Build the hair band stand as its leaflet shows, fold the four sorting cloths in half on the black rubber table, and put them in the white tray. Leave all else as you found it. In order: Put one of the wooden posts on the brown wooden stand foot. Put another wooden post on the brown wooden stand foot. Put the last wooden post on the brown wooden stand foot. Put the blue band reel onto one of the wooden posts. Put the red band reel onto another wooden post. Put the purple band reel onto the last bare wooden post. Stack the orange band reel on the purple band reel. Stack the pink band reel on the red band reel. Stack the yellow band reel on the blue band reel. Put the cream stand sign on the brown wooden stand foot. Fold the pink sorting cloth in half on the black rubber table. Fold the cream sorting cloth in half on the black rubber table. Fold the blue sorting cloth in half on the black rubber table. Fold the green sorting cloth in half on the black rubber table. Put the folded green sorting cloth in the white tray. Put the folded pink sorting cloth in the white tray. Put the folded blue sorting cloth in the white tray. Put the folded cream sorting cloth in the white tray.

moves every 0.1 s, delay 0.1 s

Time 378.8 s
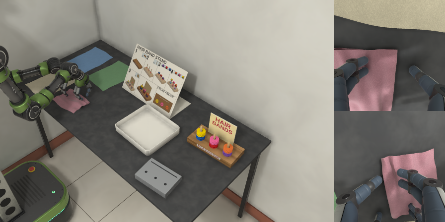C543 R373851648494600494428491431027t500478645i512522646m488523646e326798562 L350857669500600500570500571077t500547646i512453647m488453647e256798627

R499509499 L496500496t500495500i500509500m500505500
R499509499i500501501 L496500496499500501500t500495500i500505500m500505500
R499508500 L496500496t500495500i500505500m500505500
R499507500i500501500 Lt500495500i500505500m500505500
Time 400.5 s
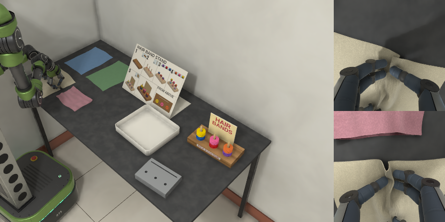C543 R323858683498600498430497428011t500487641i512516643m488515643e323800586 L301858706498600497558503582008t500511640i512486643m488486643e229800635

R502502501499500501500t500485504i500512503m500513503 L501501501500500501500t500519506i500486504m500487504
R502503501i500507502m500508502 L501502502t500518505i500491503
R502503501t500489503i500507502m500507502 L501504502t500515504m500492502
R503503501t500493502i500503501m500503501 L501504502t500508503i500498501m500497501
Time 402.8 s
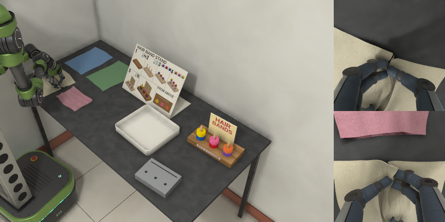C543 R325858684497600496430495429000t500496640i512515645m488509644e323800588 L303858708497600497558504582000t500504639i512489644m488491643e231801637

Rt500509496i500487495m500490496 L501501502t500492496i500511496m500509497
R502501500i500490497 Lt500491496
L501501502
R502501500t500510495i500490496 L501501502
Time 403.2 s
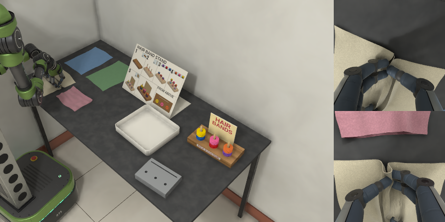C543 R325858684497600497430495428000t500496641i512509644m488510644e323800588 L303858709498600497558504582000t500504640i512490644m488492643e232801637

Rm500488496
Li500511496m500510496
L500501500500500500500
Rt500511495i500490496m500488495
Lt500491496
hold
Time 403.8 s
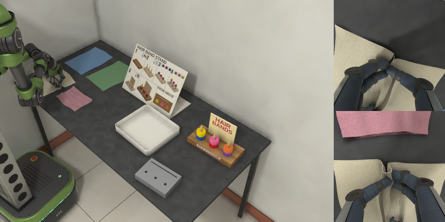C543 R325858685497600497430495428000t500496641i512509645m488510645e323800588 L303858709498600496558504582000t500503640i512490644m488491644e232801638

R501501499i500489496m500487495
R501500499i500489495 L500500500m500511496
R501498499 L500498500
R501494499500500499500t500511494 L500495500501500500500
R501490499501501498500i500488495 L500491500502500499500t500490495i500511495
R500485498 L499486499502499499500i500511496
R499482498502500498500 L499481497502499498500m500510496
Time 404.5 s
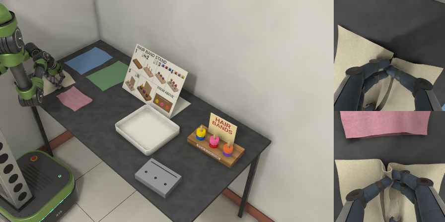C543 R326856685497600497430496429000t500496641i512509645m488508645e323800588 L304856709498600497558503582000t500503641i512492644m488493644e232801637

R499478497502500498500t500512494 L499477496502499498500
R499475495502499498500 L498474494502498499500m500510496
R499470493501498498500 L498470491t500489495
R498467491501497499500m500488495 L497466488501497500500m500510496
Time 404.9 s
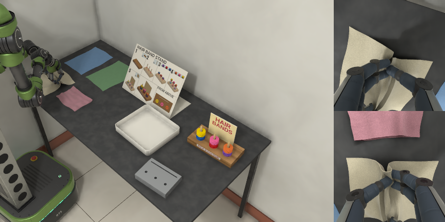C543 R325849684500600499430499428000t500497641i512509645m488508645e323800586 L303849708500600499556501583000t500503641i512493644m488493644e230801636

R497463489500496499500 L495462485500497500500i500510495m500511495
R496460486500496500500 L494460483500496500500t500489494i500511495
R494459483500496500500 L492460480t500488494
R492461481500496500500 L490461478500497500500
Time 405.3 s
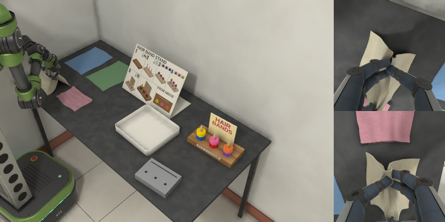C543 R325838681500600500433500426000t500497641i512509645m488508645e323800584 L302838704500600500554500584000t500503641i512493645m488493644e228800635

R489464478500496500500 L487464475500497500500
R486467476 L485467473500497500500
R485471475500497500500 L484471473m500512495
R486474476 L484475475500498500500i500512495
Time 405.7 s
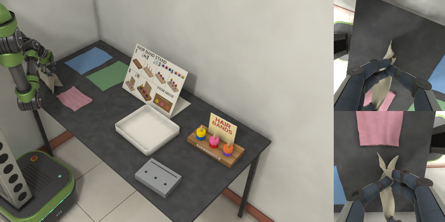C543 R321827674500600500436501423000t500497641i512509645m488508645e323800581 L298827697500600500551500586000t500502641i512493645m488493644e225800632

R489480481 L487481480
R492486486499499500500 L491487486499498501500
L495492492
R497496496
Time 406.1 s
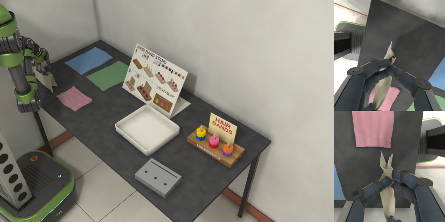C543 R318821669501600500437501422000t500497641i512509645m488508645e323801578 L294821691500600500549500587000t500503642i512493645m488494645e221799630

L499498498500500500500
hold
hold
hold
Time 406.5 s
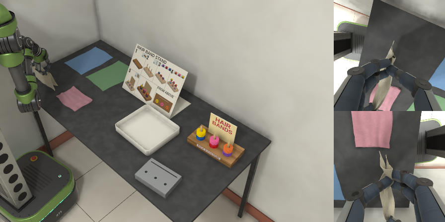C543 R317820668501600500437500422000t500497641i512509645m488508645e323801578 L294820690500600500549500587000t500503642i512493645m488494645e221799630

hold
R500500499
hold
hold
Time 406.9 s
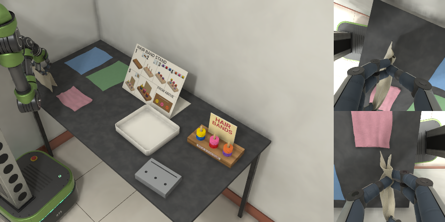C543 R317820668501600500437500422000t500497641i512509645m488508645e323801578 L294820690500600500549500587000t500503642i512493645m488494645e220799630

hold
hold
hold
hold
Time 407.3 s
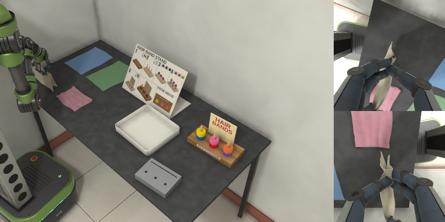C543 R317820668501600500437500422000t500497641i512509645m488508645e323801578 L294820690500600500549500587000t500503642i512493645m488494645e220799630

hold
hold
hold
hold
hold
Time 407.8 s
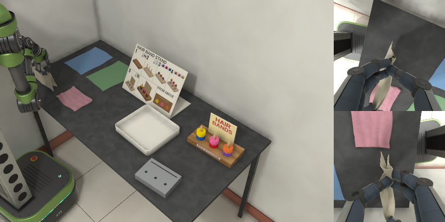C543 R317820668501600500437500422000t500497641i512509645m488508645e323801578 L294820690500600500549500587000t500503642i512493645m488494645e220799630

hold
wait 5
R498501497 L498501497
R496502496 L496502495
R492505492 L493505492
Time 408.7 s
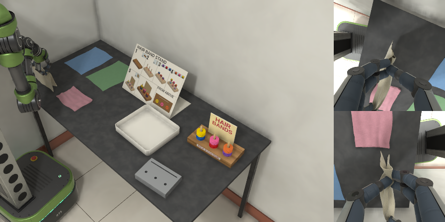C543 R317820668500600500437500422000t500497641i512509645m488508645e323801578 L294820690500600500549500587000t500503642i512493645m488494645e220799630

R489508489501499500500 L489508489
R486511486 L487511486
R486514485500499501500 L486513485
R492515491499500502500 L492515491499500501500
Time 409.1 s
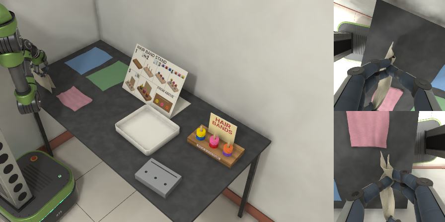C543 R314823665501600500438500422000t500497641i512509645m488508645e324801575 L291823687500600500549500587000t500503642i512493645m488494645e216798627

R500515500498500503500 L500515500498500501500
R509516509497500503500 L509516509496500502500
R515516515496500503500 L515516515496500502500
R518516518496500503500 L517516518495500503500
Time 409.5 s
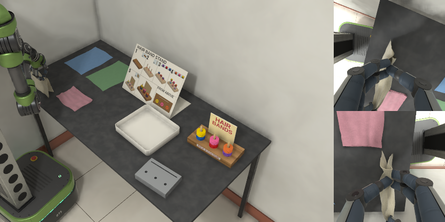C543 R313827664498600498438498421000t500497641i512509645m488508645e324801573 L290827686499600498549502587000t500503642i512493645m488494645e214798626

R518515519496500503500 L518515519496500503500
R518515519496500503500 L518515519496500503500
R519515519496500503500 L518515519496500502500
R519515519496500504500 L518515519495500502500
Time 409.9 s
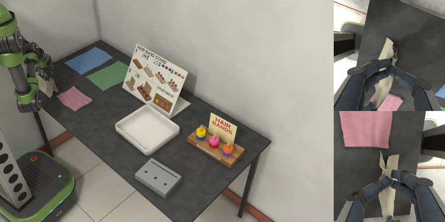C543 R319833670495600493438492422000t500497641i512509645m488508645e323801579 L295833692496600493549508587000t500503642i512493645m488494645e223800631

R519515519496500504500 L518515520495500502500
R519514520495500504500 L519514520494500503500t500487493
R519514520494500505500 L519513521493500504500
R520513520494500505500 L519513520492500504500
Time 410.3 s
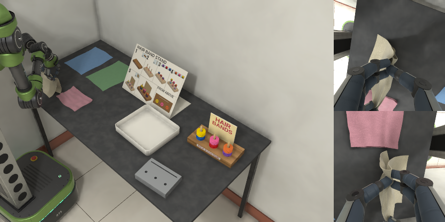C543 R325837676490599488439485422000t500497641i512509645m488508645e323800585 L301838698493599487548515586000t500503642i512493645m488494645e232801637

R519514519493500506500 L519513520492500505500
R518515518493500506500 L518515518492500505500
R516516517493500506500 L517516517492500505500
R516517516493500506500 L515517516492500504500
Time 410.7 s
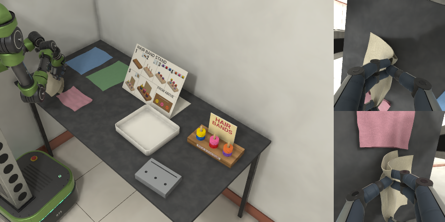C543 R330842683484597481440475424000t500497641i512509645m488508645e325799595 L307842705488597478547525584000t500503642i512493645m488494645e242800646

R515518515493500505500 L514517516492500504500
R514517515493500505500 L513517515493500504500
R513517514494500505500 L513517514493500504500
R512515512495500504500 L512515512494500503500
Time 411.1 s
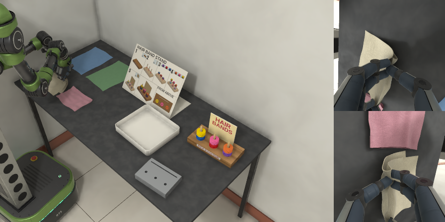C543 R335848688478594473442465426000t500497641i512509645m488508645e327796604 L312848710483594470546535582000t500502642i512493645m488494645e250798654

R510513509496500504500 L510512510495500502500
R508509507 L507509507497500502500
R505506505498500502500 L505506504498500501500
hold
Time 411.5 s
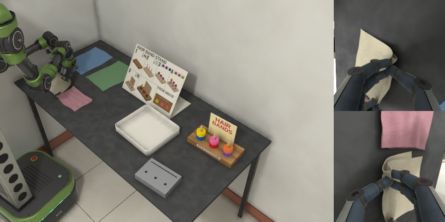C543 R339852691474591468444459428000t500497641i512509645m488508645e329794611 L315852713480591464545541579000t500502642i512493645m488494645e256796660

R501501501500500500500 L501501501
hold
hold
hold
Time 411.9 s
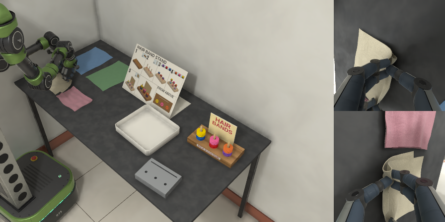C543 R339853692473591467444458429000t500497641i512509645m488508645e330793612 L316853714479591463545542579000t500502642i512493645m488494645e257795661

R500499499 Lt500488494
R501498500 L501498500t500493497i500508497m500508497
R502497501t500507497i500492497m500492497 L502497501t500503501i500501500m500500499
R502496502t500496502i500501500m500501500 L502496501t500511503i500494501m500493501
R502496502t500488504i500506502m500506502 L502496502t500514503i500491501m500491501
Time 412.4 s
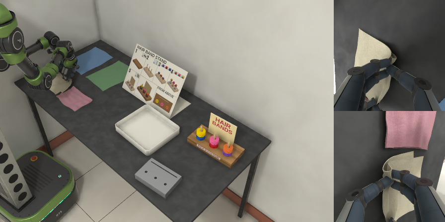C543 R340853692474591467444458429000t500496642i512509645m488508645e330793612 L316853714479591463545542579000t500504642i512493645m488493645e257795661

R502496502t500487504i500507502m500508502 L502496502t500511503i500492501m500493502
R503496502499500500500t500486503i500509502m500510502 L502496502t500509501i500493501m500493501
R503496502t500494501i500504500m500505500 L503496502i500495501m500495501
R503495502t500494500i500506500m500506500 L503496502t500505500i500495500m500494500
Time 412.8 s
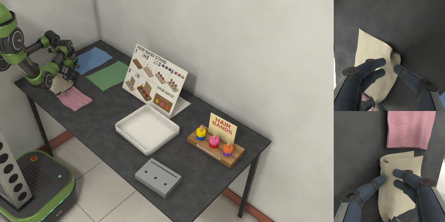C543 R340852693474591467444458429016t500483646i512516647m488516647e330792613 L317852715479591463545542579016t500517645i512484647m488484646e258795662

R502495502t500497500i500503500m500503500 L503496503i500496500
R502495502t500494500i500506500m500506500 L503495502t500505500i500495500m500494500
R502495502t500497500i500504500m500504500 L502495502i500496500m500496500
R502494501t500494500i500506500m500506500 L501494501t500506500i500494500m500494500
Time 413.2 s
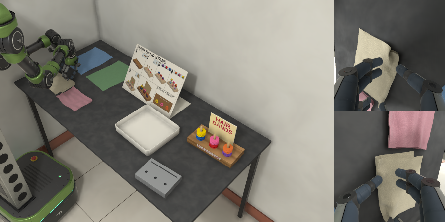C543 R341850694474590467444457429026t500477646i512521647m488521647e331792615 L318851716479591463545542579027t500523645i512479647m488478647e259794663

R501494501t500497500i500504500m500503500 L501494501t500504500i500496500m500496500
R500494500502500498500t500493500i500507500m500507500 L500493500502500499500t500506500i500493500m500494500
R499493499503500497500t500497500i500503500m500503500 L499493499503500499500t500504500i500496500m500496500
R498493497504500496500t500492500i500508500m500508500 L498493497505500498500t500507500i500493500m500493500
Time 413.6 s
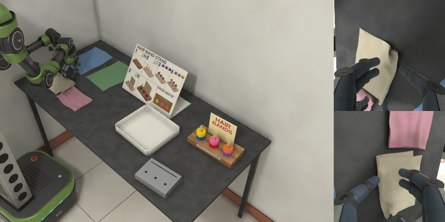C543 R342849695474591467444458429038t500472646i512527647m488527647e331791615 L318849717480591464545541579038t500529645i512473647m488473647e259794663

R497492496505500496500t500497500i500503500m500503500 L497492496506500497500t500504500i500496500m500496500
R497491495506500496500t500492500i500509500m500509500 L497491495506500496500t500508500i500492500m500492500
R496491495506500495500t500497500i500503500m500503500 L496491495507500496500t500503500i500496500m500496500
R496490495506500495500t500491500i500509500m500509500 L496490495507500496500t500508500i500491500m500491500
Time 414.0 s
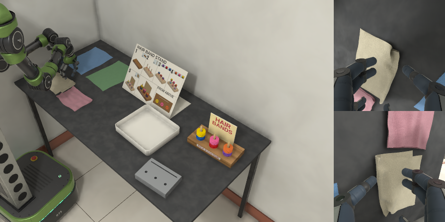C543 R341847694478594472442465427051t500465646i512533647m488533647e330793612 L318847716483594470546535582052t500535645i512466647m488466647e256795660

R495490495506500495500t500497500i500503500m500503500 L496490494507500496500t500503500i500496500m500496500
R495490495506500495500t500491500i500510500m500510500 L496489494507500496500t500509500i500491500m500491500
R496490494506500495500t500497500i500504500m500504500 L496490494506500496500t500504500i500497500m500497500
R496490494506500495500t500490500i500510500m500510500 L496490495507500496500t500509500i500491500m500491500
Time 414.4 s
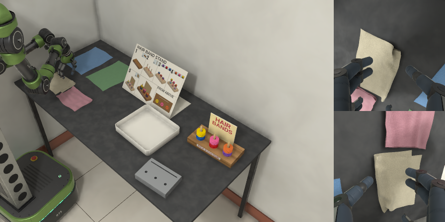C543 R340844693484596479440473424065t500458646i512540647m488540647e328795607 L317844715487596477547527584066t500542645i512459647m488459647e252797656

R496490494506500496500t500496500i500504500m500504500 L495490495507500497500t500503500i500496500m500496500
R495490494506500496500t500490500i500510500m500510500 L496489495507500497500t500509500i500490500m500490500
R495490495506500495500t500496500i500504500m500504500 L495490494506500496500t500504500i500496500m500496500
R495490495506500495500t500491500i500509500m500509500 L496490494507500496500t500510500i500491500m500491500
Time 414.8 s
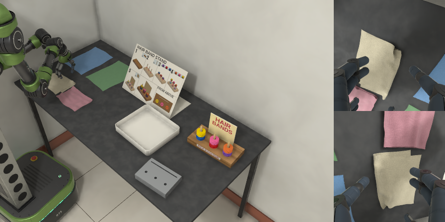C543 R339841691488598485439481423081t500450646i512548647m488548647e327797602 L315841713491598484548519586080t500549646i512451647m488451647e249799652

R496490495506500495500t500495499i500505499m500505499 L496490494507500496500t500504500i500496500m500496500
R496491495506500496500t500493499i500507499m500508499 L496491495506500497500t500507500i500493500m500493500
R497493496504500497500 L497493496504500498500
R498495497503500498500t500497500 Lt500504500
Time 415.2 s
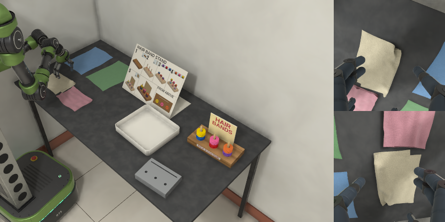C543 R338838690493599491438489422095t500443645i512555646m488556647e325798597 L314838712495599491549511587094t500556646i512445647m488445647e245800648

Ri500502500 L499497499501500499500
L499499499
hold
hold
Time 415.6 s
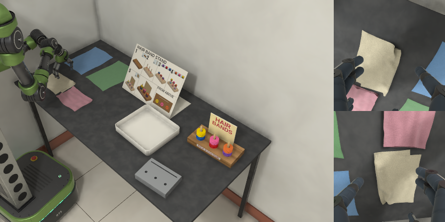C543 R338837690495600493438491422100t500441645i512558646m488558646e325798596 L314837712496600492549509587099t500559646i512443647m488443647e243800647

R498504500501500499500t500499500i500501500 L498504500501500499500t500501500i500498500m500498500
R497509502502500499500t500497500i500503500m500502500 L496509501503500499500t500503500i500497500m500497500
R495517503503500498500 L493516502504500498500
R493523505504500497500t500497500i500503500m500504500 L491522503505500497500t500503500i500496500m500496500
R492526506505500496500 L489526504506501497500
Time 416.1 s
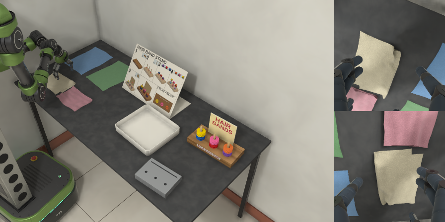C543 R337840691496600495438493422104t500439645i512560646m488559646e325799595 L313840712497600494549507587103t500561646i512441647m488441647e242800646

R491528506506500495500t500498500i500502500m500503500 L489528504506501496500t500502500
R492526505506500496500i500502500 L490526504506501497500t500502500
R494523503505500497500 L492523503505501497500i500499499
R496518502 L495518502
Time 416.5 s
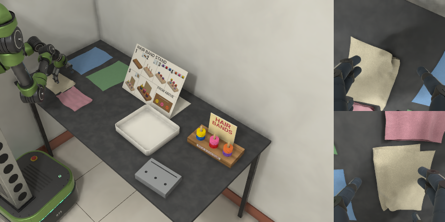C543 R334848693500600500438500422109t500437645i512562646m488562647e324799593 L310848714500600500550500587108t500563646i512438647m488438647e237801642

R498513501 L497514501
R499511500 L499511500
R500509499 L499509499
R500508499 L500508499
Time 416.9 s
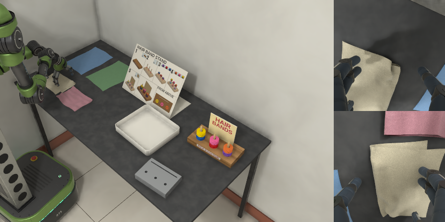C543 R334853694502600502438503422109t500436645i512563646m488563647e324799592 L309853715502600503550497586110t500564646i512437646m488438647e235801640

R501507500 L500507499
R502505500 L502505500
R503503501 L503503501
R504501501 L504501501
